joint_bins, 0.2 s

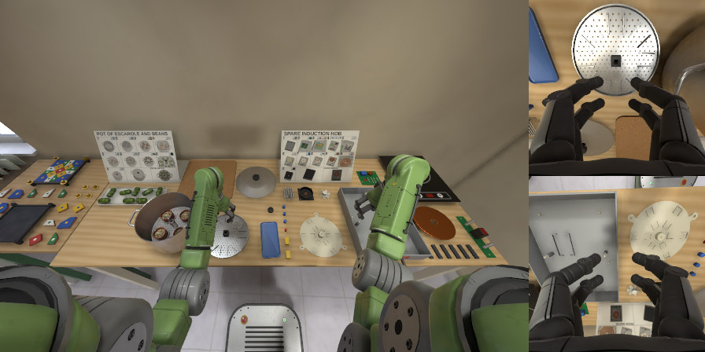R joints 30 -12 78 46 121 147 1, 455 -413 202, 0 0 -100, 0 100 0, 43, tips 18 -30 146, 18 30 146, -18 30 146, -18 -30 146. L joints -2 -15 58 67 123 143 35, 476 182 130, 0 1 -100, 2 100 1, 38, tips 19 27 147, 18 -27 147, -18 -27 146, -18 27 147. Torso joints 844. Base. Head 0 49. Camera 111 -2 828, 65 0 -76, 0 -100 0

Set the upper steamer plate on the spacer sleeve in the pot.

128 128 128 128 128 128 128 88 128 128 128 128 128 128 128 128 128 128 128 128 127 133 111 132 139 113 143 76 128 128 128 128 128 128 128 128 128 128 128 128 128 128 128 128 128 128
